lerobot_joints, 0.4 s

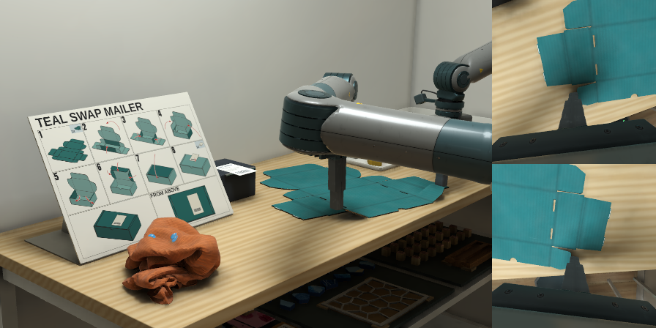R joints 122 46 -123 123 -76 69 -95, 506 -231 37, 1 3 -100, -28 -96 -4, 0. L joints 97 29 -92 99 -83 88 -125, 602 99 37, -1 -4 -100, -27 -96 4, 0. Torso joints 530. Base. Camera -263 1480 554, 61 -75 -26, -77 -63 1
{"right_j1.pos": 121.7, "right_j2.pos": 45.5, "right_j3.pos": -122.9, "right_j4.pos": 122.5, "right_j5.pos": -75.9, "right_j6.pos": 69.1, "right_j7.pos": -95.4, "right_grip.pos": 0, "left_j1.pos": 97.1, "left_j2.pos": 28.6, "left_j3.pos": -92.1, "left_j4.pos": 99.5, "left_j5.pos": -82.5, "left_j6.pos": 88.4, "left_j7.pos": -125.2, "left_grip.pos": 0, "t1.pos": 530.1, "forward.pos": 0.0, "left.pos": 0.0, "turn_left.pos": 0.0}

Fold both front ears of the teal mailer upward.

{"right_j1.pos": 121.7, "right_j2.pos": 42.2, "right_j3.pos": -119.4, "right_j4.pos": 120.0, "right_j5.pos": -72.6, "right_j6.pos": 66.1, "right_j7.pos": -94.5, "right_grip.pos": 0, "left_j1.pos": 97.5, "left_j2.pos": 25.7, "left_j3.pos": -89.2, "left_j4.pos": 98.9, "left_j5.pos": -78.9, "left_j6.pos": 86.7, "left_j7.pos": -122.5, "left_grip.pos": 0, "t1.pos": 528.6, "forward.pos": 0.0, "left.pos": 0.0, "turn_left.pos": 0.0}
